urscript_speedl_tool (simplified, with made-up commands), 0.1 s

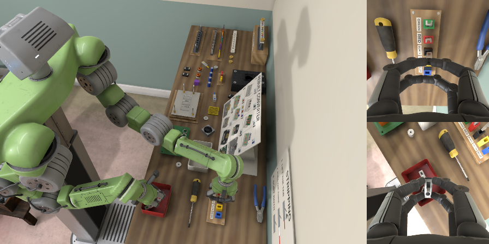R -109 1030 466, 28 90 32, 76 0 -65, 10, tips 19 -11 146, 18 15 146, -18 13 146, -18 -14 146. L 157 1067 472, 0 100 0, 98 0 -18, 0, tips 18 9 131, 18 -7 132, -18 -15 127, -18 -4 127. Base. Camera 1990, 0 78 63, 100 0 0

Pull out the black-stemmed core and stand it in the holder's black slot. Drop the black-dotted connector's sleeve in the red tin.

right: speedl(in_tool([-0.023, -0.002, 0.050, 0.00, 0.00, 0.00]), a=5)
right: rq_move(255)
right: set_thumb([0.000, 0.000, 0.000])
right: set_index([0.000, 0.000, 0.000])
right: set_middle([0.000, 0.000, 0.000])
right: set_ring([0.000, 0.000, 0.000])
left: speedl(in_tool([-0.003, -0.020, 0.018, 0.00, 0.00, 0.00]), a=5)
left: rq_move(255)
left: set_thumb([0.000, 0.000, 0.000])
left: set_index([0.000, 0.000, 0.000])
left: set_middle([0.000, 0.000, 0.000])
left: set_ring([0.000, 0.000, 0.000])
set_base([0.000, 0.000, 0.00])
